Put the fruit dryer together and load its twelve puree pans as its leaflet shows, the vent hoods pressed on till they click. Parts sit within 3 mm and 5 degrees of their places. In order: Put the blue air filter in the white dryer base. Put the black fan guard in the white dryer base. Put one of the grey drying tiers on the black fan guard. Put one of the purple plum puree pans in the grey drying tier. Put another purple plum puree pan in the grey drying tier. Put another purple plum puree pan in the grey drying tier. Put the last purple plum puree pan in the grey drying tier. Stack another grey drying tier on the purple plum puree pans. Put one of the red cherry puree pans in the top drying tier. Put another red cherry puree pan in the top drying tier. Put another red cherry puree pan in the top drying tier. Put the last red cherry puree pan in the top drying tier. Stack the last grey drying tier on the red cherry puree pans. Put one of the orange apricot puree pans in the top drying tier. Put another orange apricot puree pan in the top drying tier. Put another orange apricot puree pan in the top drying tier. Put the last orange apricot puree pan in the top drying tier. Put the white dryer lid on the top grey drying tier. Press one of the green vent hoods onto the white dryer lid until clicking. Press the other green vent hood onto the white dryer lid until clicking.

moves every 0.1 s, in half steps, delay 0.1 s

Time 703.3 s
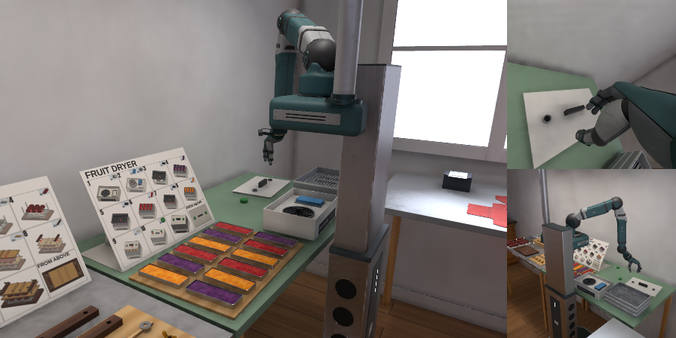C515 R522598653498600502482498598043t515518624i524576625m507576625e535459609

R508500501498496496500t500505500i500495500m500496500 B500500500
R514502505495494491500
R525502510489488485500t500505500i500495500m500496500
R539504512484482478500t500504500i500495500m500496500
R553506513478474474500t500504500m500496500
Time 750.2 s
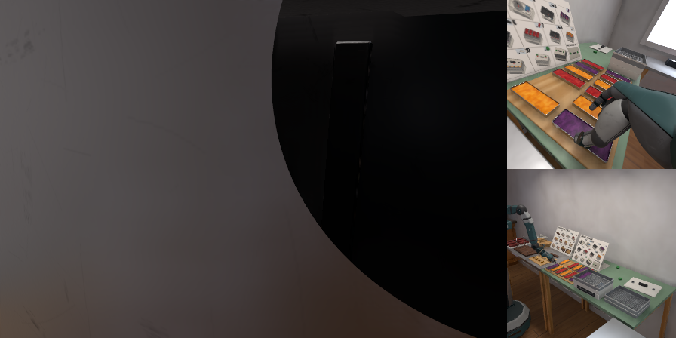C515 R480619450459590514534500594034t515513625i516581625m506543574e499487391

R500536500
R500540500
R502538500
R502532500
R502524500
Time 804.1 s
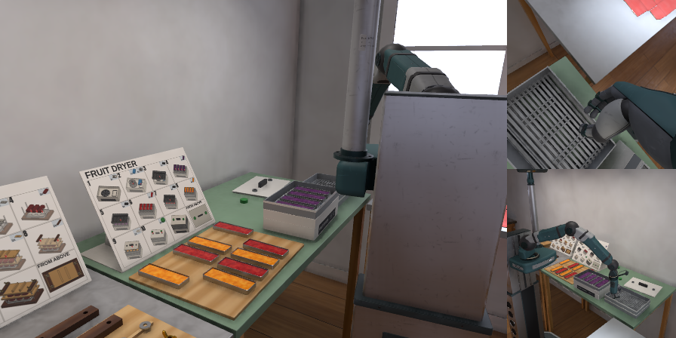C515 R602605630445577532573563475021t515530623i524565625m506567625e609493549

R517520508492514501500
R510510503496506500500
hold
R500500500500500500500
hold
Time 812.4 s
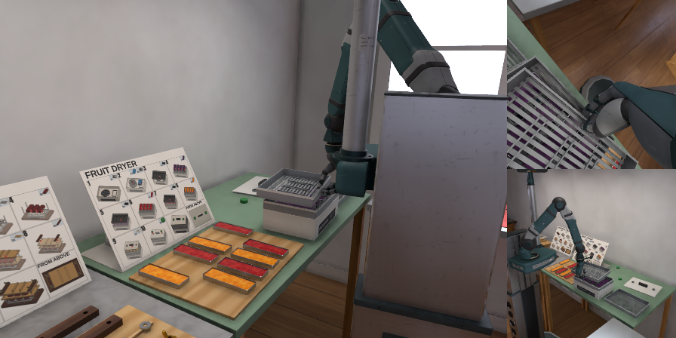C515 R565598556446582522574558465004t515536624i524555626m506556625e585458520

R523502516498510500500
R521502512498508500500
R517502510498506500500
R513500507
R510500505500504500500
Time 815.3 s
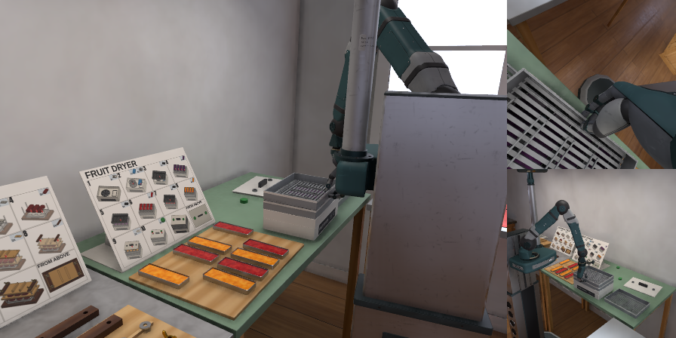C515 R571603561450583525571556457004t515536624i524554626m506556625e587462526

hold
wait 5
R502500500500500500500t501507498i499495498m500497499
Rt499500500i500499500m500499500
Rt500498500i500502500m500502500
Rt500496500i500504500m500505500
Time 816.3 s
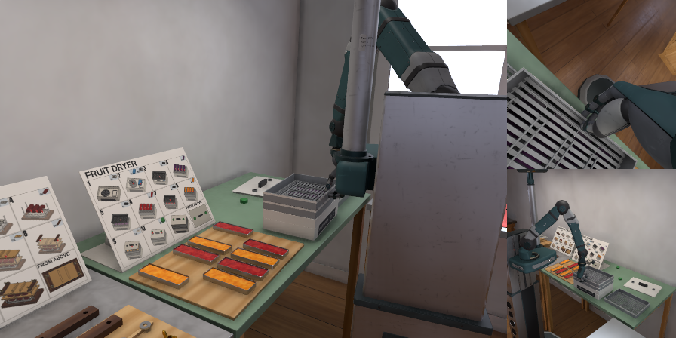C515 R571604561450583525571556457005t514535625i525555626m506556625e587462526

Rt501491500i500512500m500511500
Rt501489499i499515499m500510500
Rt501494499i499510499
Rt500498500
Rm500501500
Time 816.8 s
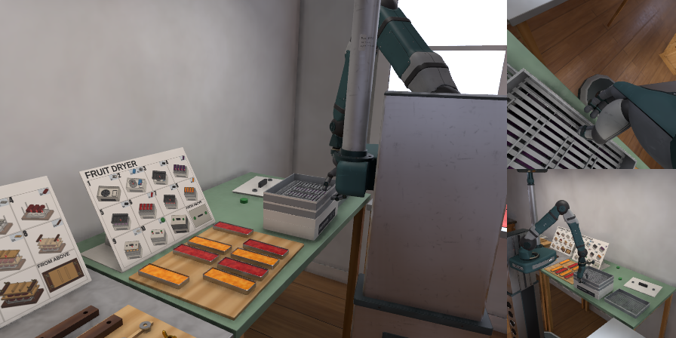C515 R571603561450583525571556457027t515525624i524567625m506566625e588462526

Ri500499500
R500496500
R500486500
R500472500
R500456498
R500442500
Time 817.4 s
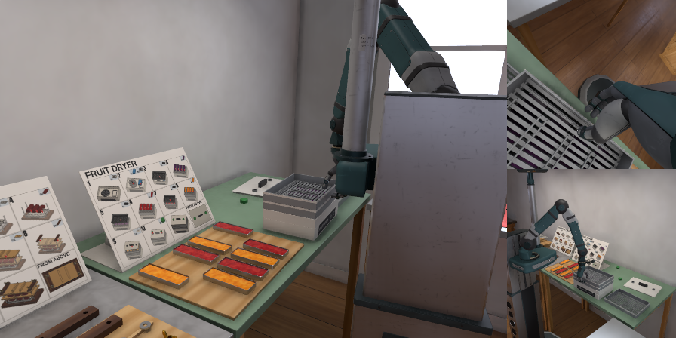C515 R571602561450583525571556457029t515524625i524568625m506568625e588460524

R500432500
R500432500
R500442500
R500456500
R500470500
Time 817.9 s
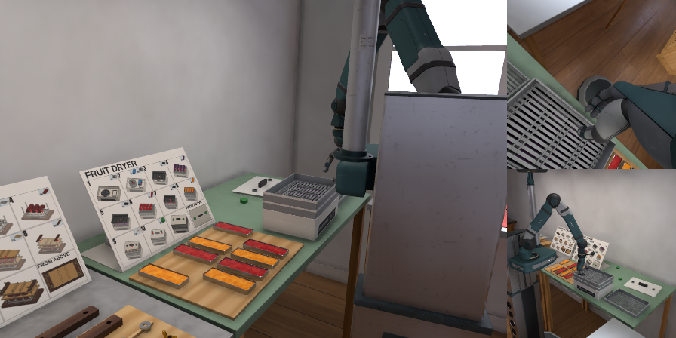C515 R571585561450583525571556457029t515524625i524568625m506568625e592450513

R500482500
hold
hold
hold
hold
hold
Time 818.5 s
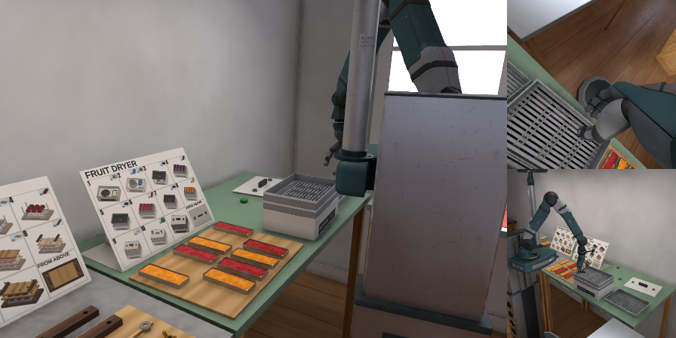C515 R571581561450583525571556457029t515524625i524568625m506568625e594448510

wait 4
Rt500499500i500502501
Rt500492501i499511502m500493496
Rt500479502i497523502m499479478
Rt500469499i496530499m500477462
Rt500472497i495526497m500487460
Ri494514496m501496473
hold
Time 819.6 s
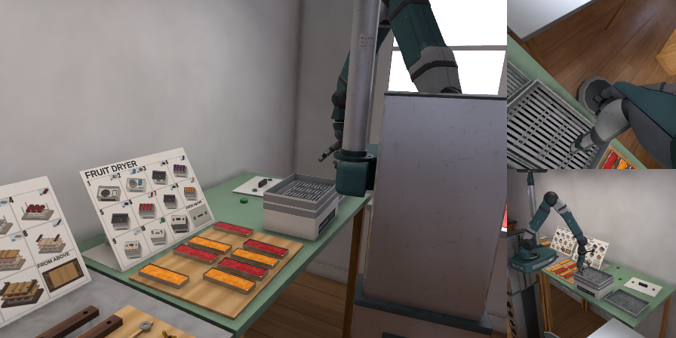C515 R571581561450583525571556457055t515500626i520596627m505545594e594448510

Rm500499495
hold
Rm500500499
hold
B495500499
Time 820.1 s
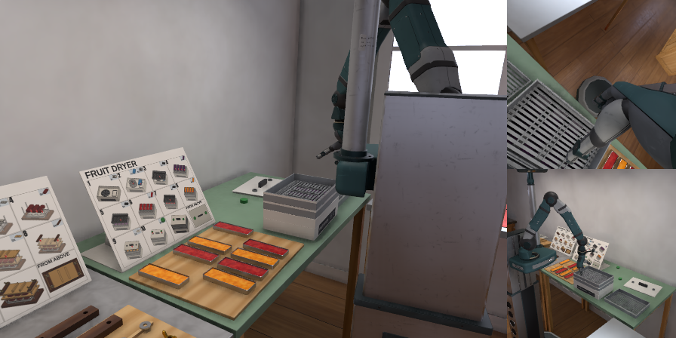C515 R571581561450583525571556457069t515488623i515601625m506544575e594448510

B488500498
R500498498 B479500496
B470500495
B461500493
B454500492
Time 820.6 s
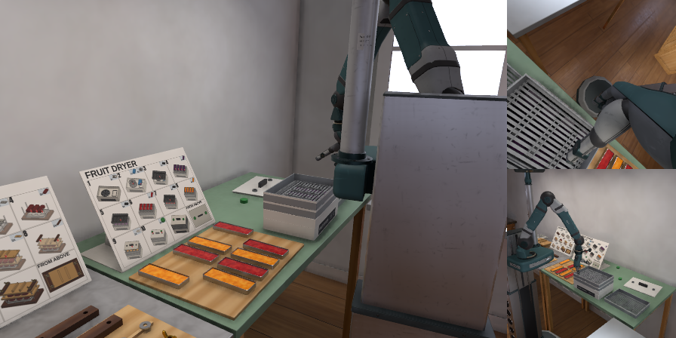C515 R569581552450583525570556456069t515488623i515601625m506544575e591448503

B448501490
B442501490
B437501490
B432501491
B428501489
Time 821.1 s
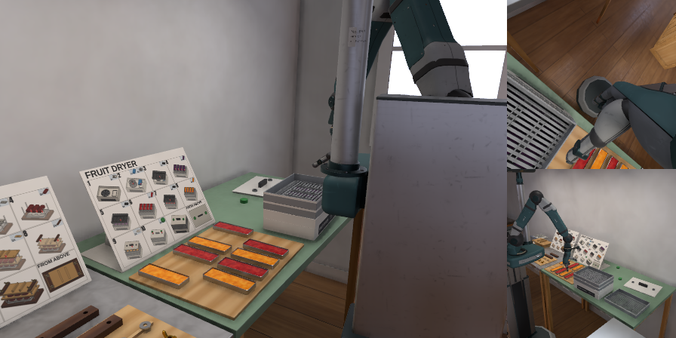C515 R563581530451583527569556454069t515488623i515601625m506544575e583448478

B425501489
B425501489
B425501488
B425501488
B427501489
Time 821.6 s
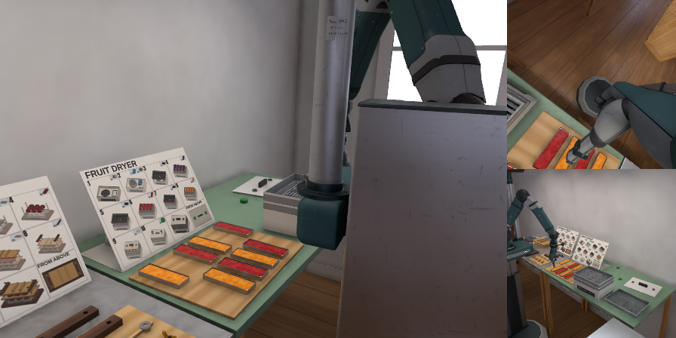C515 R550581493452583529567556451069t515488623i515601625m506544575e569448444

B430501490
B434501490
B439500491
B444500492
B450500492
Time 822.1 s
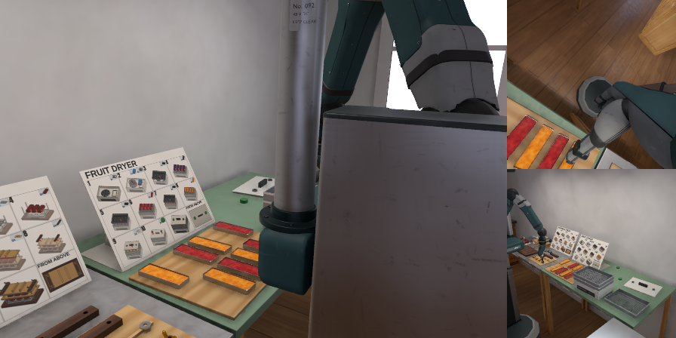C515 R538581464453583531565556449069t515488623i515601625m506544575e555448413

B458500492
B466500494
B474500495
B482500497
B491500499
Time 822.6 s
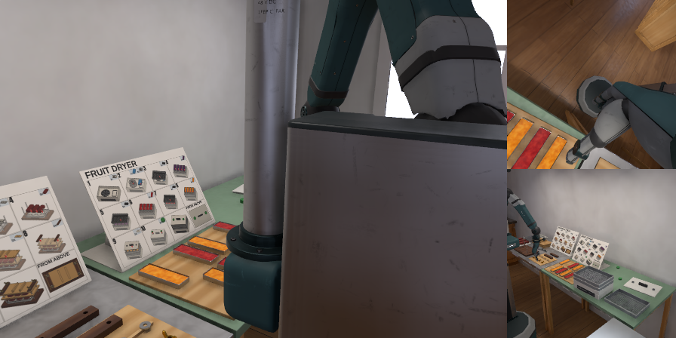C515 R532581449454583532564556447069t515488623i515601625m506544575e547448395

hold
hold
hold
hold
hold
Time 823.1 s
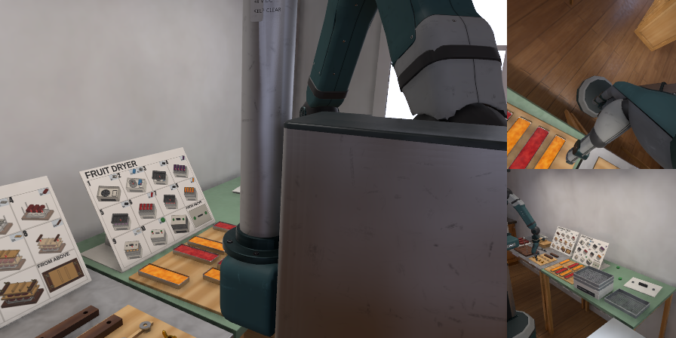C515 R531581447454583532564556447069t515488623i515601625m506544575e546448393

hold
R499500508504494500500t500508501i500497500
R496500518508488503500t500516501i500489500
R493502529512480503500t500515501
R492504543518472504500t500512500
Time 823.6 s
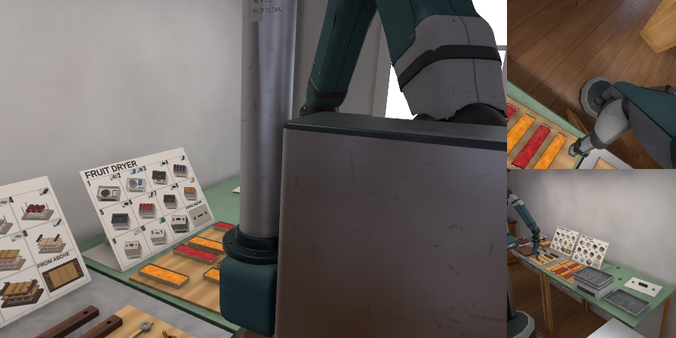C515 R530581449451581532566559453053t515499624i515592627m506544575e546448393

R489512557524462504500t500511500i500492499
R488520567530456501500t500506500i500495500
R485536573532452499500t500505500i500495500
R483550575534450497500t500501500
R483562575535450493500t500505500i500494500m500500499
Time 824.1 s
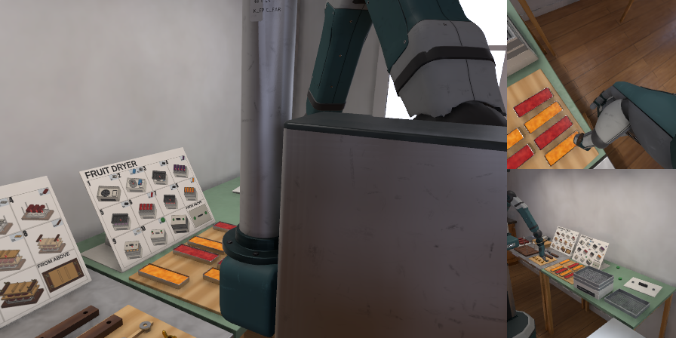C515 R526586465439573529575566493037t515511624i515584625m506544575e545453400

R483564575535450491500t500501500i500497500
R483564575535452487500t500506500i500493500m500500498
R483566575538454485500t500499500i500501500m500500501
R483566575538454483500m500500501
R483564573538456480500i500503500
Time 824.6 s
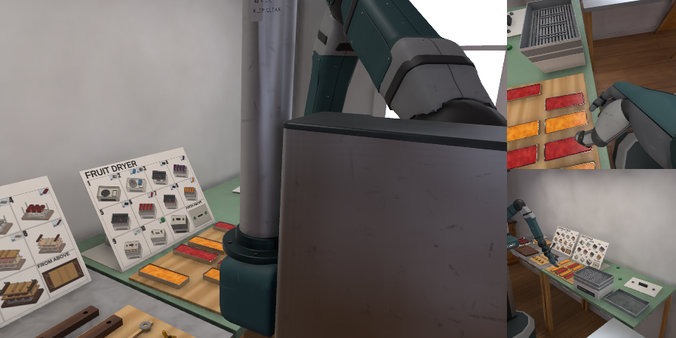C515 R521602484434572523573552544031t515515624i515579625m506544574e543470417

R483558573538456478500
R483552571536458475500
R484540565534464477500
R484530559532468477500
R487520549528474481500
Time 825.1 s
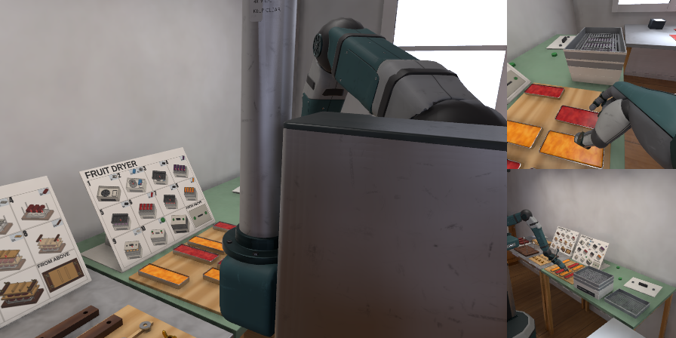C515 R516615501441577523557520580034t515513624i515581625m506544574e540489428

R488514539524480484500
R491508527517486488500
R494506520511490491500
hold
hold
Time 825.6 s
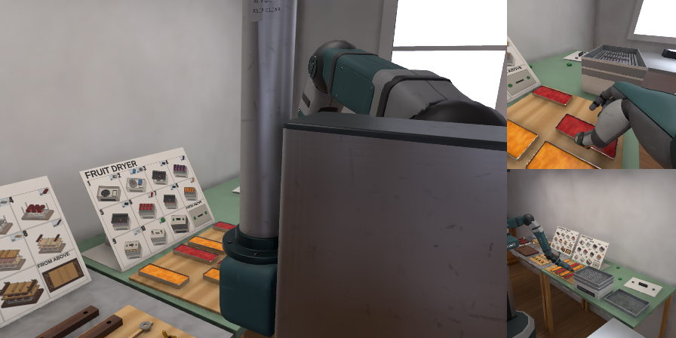C515 R514619509447580526546501589034t515513624i515581625m506544574e539499431

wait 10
R498500500
hold
hold
hold
R502510500
R502522500502500500500
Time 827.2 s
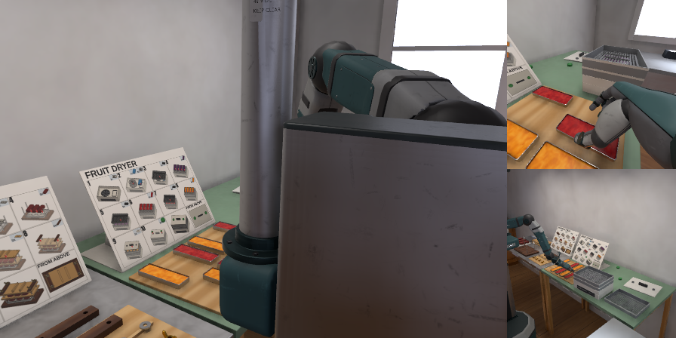C515 R514619509447580527545500589034t515513624i515581625m506544574e539499431

R502536502
R502542500
R502540500
R502532500
R500522500
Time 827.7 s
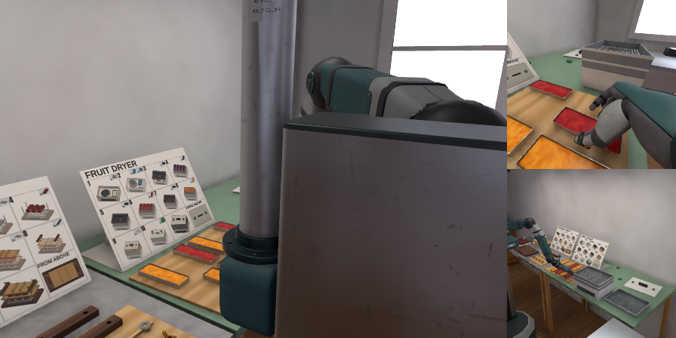C515 R514627510447580527545500589034t515513624i515581625m506544574e539507432

R500516498
hold
R502502500
hold
hold
Rt500506500i500495500
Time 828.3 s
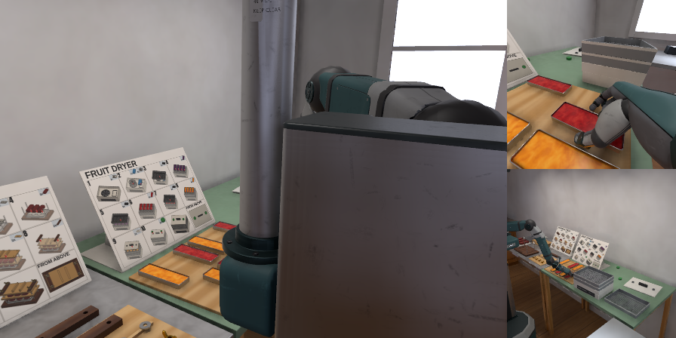C515 R514631510447580527545500589034t515513624i515581625m506544574e539510433

hold
Ri500495500
Rt500499500i500495500
Rt500501500i500499500
Rt500507499i500493499m500500499
Rt501515498i501488498m500500497
Rt501518497i501484497
Rm500500497
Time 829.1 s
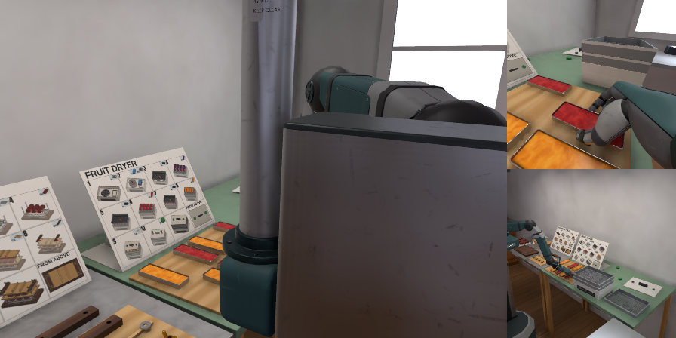C515 R514631510447580527545500589025t515519624i515575625m506544572e539510433

Rt501518496i502482496m500500497
Rm500500497
Rm500500497
Rm500500497
R500498500
R500490500m500500497
R500478500
R498458500m500500497
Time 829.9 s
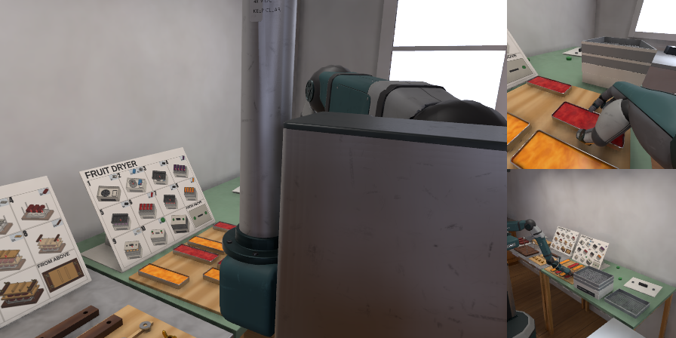C515 R514630510447580527545500589025t515519624i515574625m506544566e539510433

R492440501500498500500
R480426502500496498500m500501498
R463418505498492498500
R445416507498490498500
R431418509498488498500
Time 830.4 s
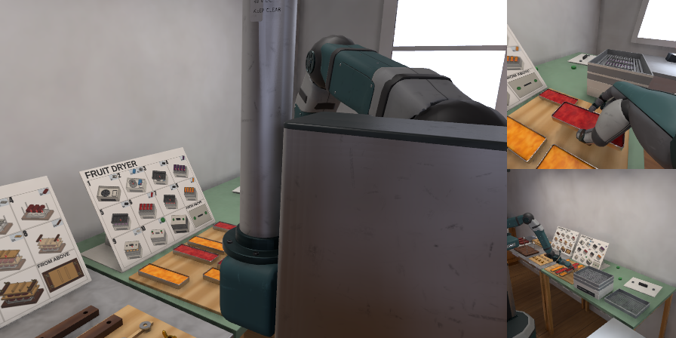C515 R510615510447581526543499590025t514519624i515574625m506545562e538497430

R425424507498486496500
R423426505498484496500
R427432503498486498500
R434438502500488498500
R448450501500490498500
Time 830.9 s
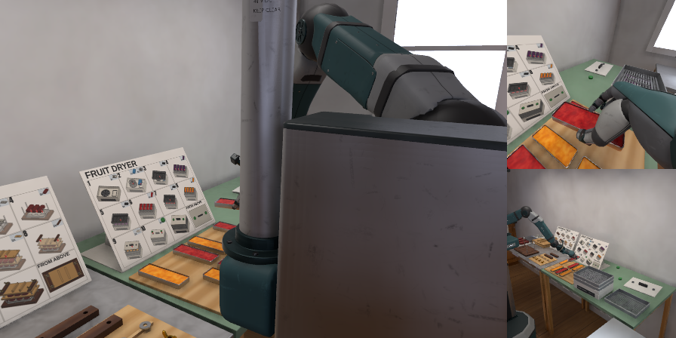C515 R492596512446582518532500595025t514519624i515574625m506545562e531484423

R456460500500492498500
R468472499498494500500
R478480498500496500500
R490490499
hold
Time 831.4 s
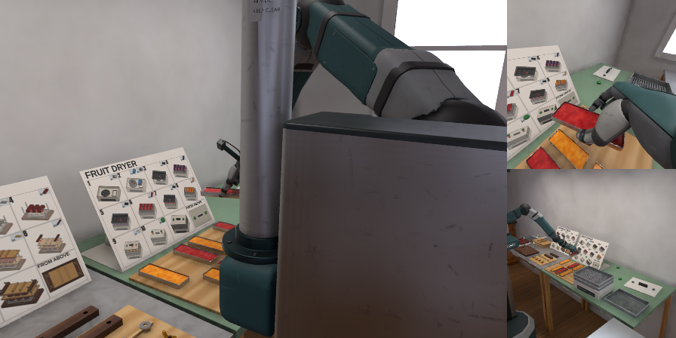C515 R482587511446583515525499597025t514519624i515574625m506545562e528480420

hold
hold
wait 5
B503500499
B511500496
B523500491
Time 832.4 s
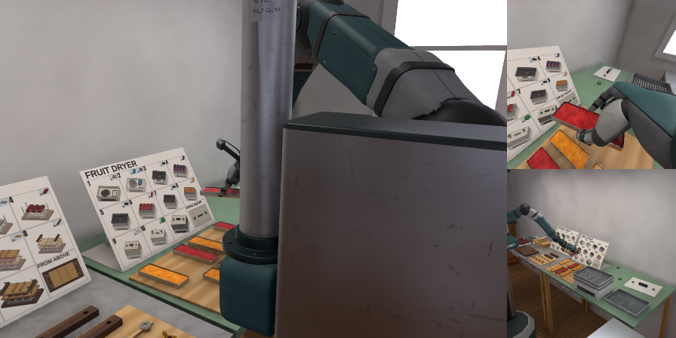C515 R482586512446583515525499597025t514519624i515574625m506545562e528480420

B536500487
B547499483
B556499479
B563499477
B567499476
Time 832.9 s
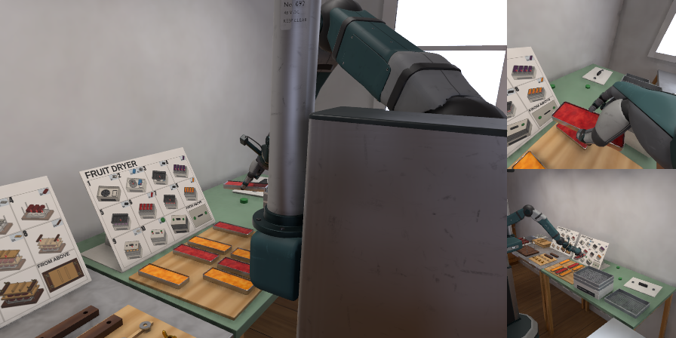C515 R501586531447583518530499595025t514519624i515574625m506545562e542480437

R502498500 B569498474
B568498474
B565498477
B560499480
B551499483
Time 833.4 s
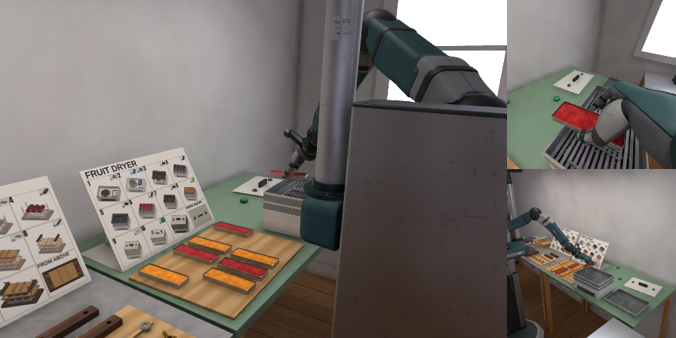C515 R537586564449583522538499592025t514519624i515574625m506545562e569480466

R498498498 B540499486
B529500489
R498498496 B516500495
hold
hold
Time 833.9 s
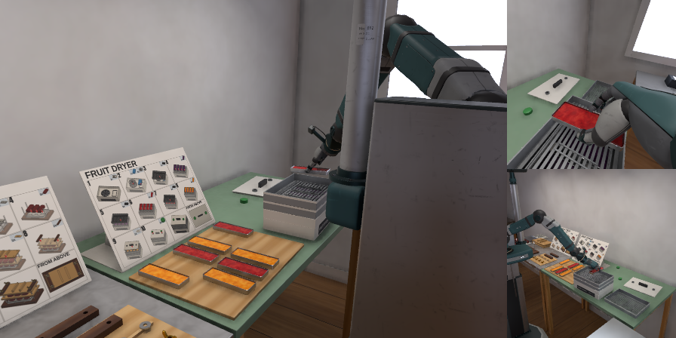C515 R556586580450583524542500591025t514519624i515574625m506545562e585480481

hold
hold
hold
hold
hold
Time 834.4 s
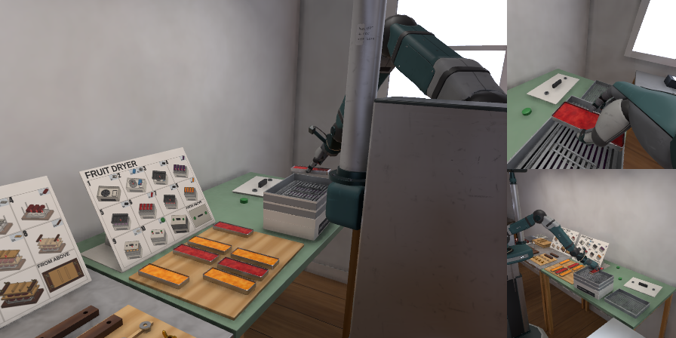C515 R557587580450583524543499590025t514519624i515574625m506545562e585480481

hold
hold
R498504498t503517497
R494510497
R492518497500500502500
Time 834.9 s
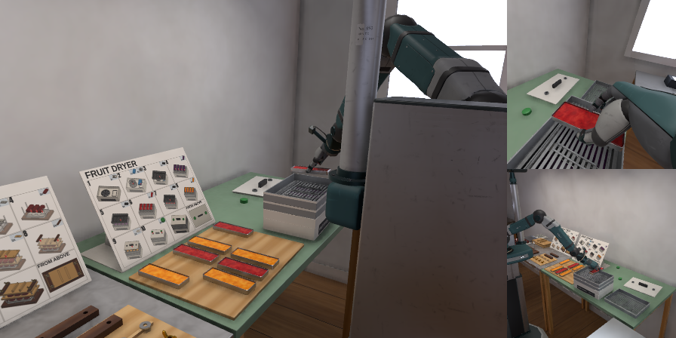C515 R556587580450583524543499590025t515519624i515574625m506545562e585480481

R490522497
R492518497502500502500
R494512497
R496506498
hold
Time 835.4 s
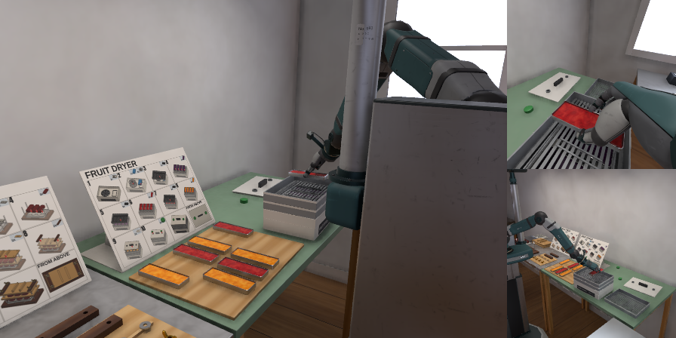C515 R554591579449582525543499590026t516519624i515574625m506545562e584483483

hold
hold
Rt501518496
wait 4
R502506498
R502516498498498498500
R500528498
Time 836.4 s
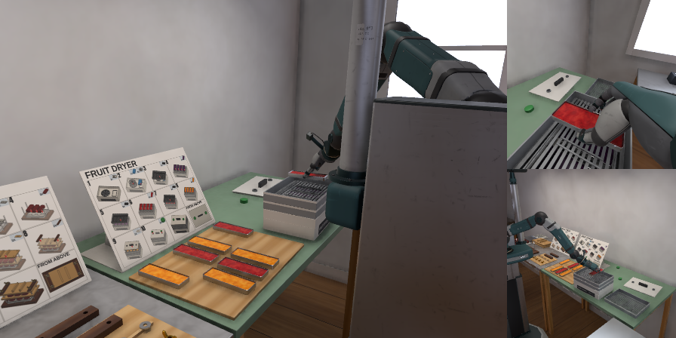C515 R554592579448582525543499591025t515519624i515574625m506545562e583484483

R500534500
R500536500
R502532500
R502526498
R502522498
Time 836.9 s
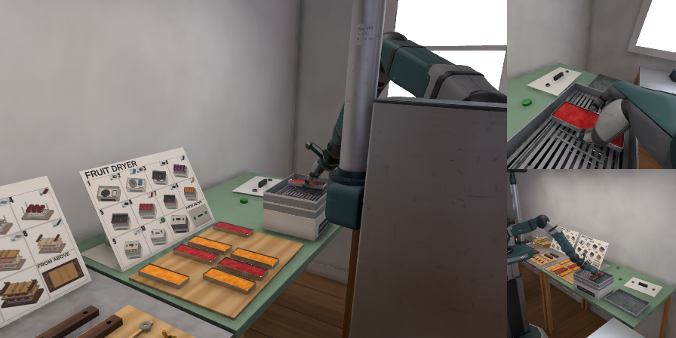C515 R554600579449583524542500591025t515519624i515574625m506545562e583490485

R500516500
R500510500
hold
Rt500517496
hold
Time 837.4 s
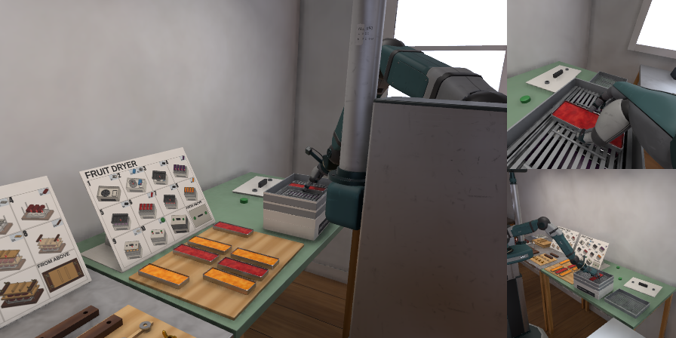C515 R554604579449583524542500591025t515519624i515574625m506545562e583493487

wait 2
R500500500t500509499i501491499
Rt501500500i500499500
Rt500498500i500502500
Rt500496500i500504500
Rt500495500i500505500m500499503
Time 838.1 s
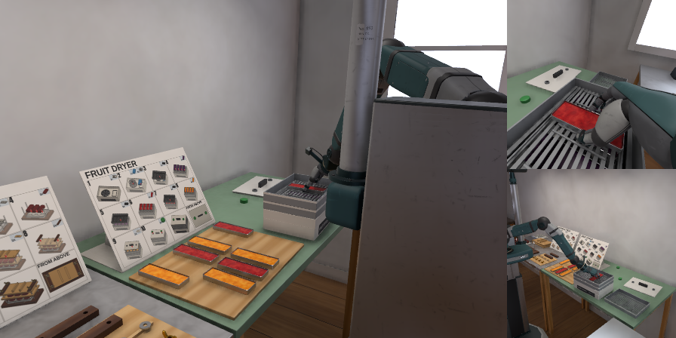C515 R554604579449583524542500591028t515517624i515576625m506545562e583493487

Rm500498507
Rm500498507
Rm500500506
R502494500m500501505
R502486498m500501504
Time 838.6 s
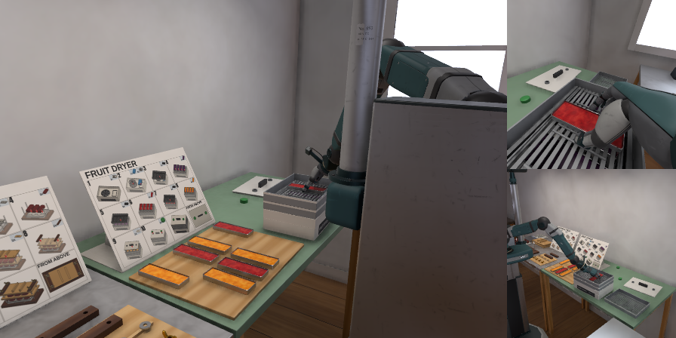C515 R554604579449583524542500591034t515512624i515581625m506543570e583493487

R500470498
R500454498
R500442500t500501500m500500501
R500444500
R500454500
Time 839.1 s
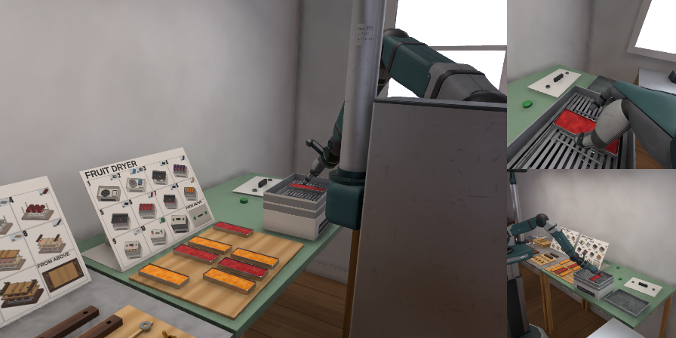C515 R554595579449583524542499591035t515512624i515581625m506544574e583486484

R500466500
R500480500
hold
hold
hold
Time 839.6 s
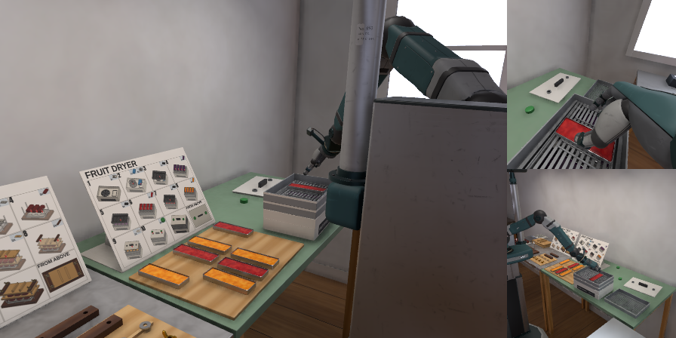C515 R554588579449583524542500591034t515513624i515581625m506544574e584481481

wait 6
B498500500
B492500499
B483500498
B474500497
B465500496
